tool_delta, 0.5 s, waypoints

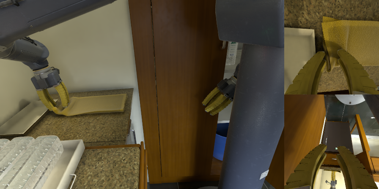R 266 429 655, -64 76 6, -10 0 -100, 31. L -399 336 630, 11 99 1, 98 -11 15, 36. Camera 639, -4 45 89, 100 9 0

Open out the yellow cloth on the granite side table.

R500500500500500500499 L502487479509501499498
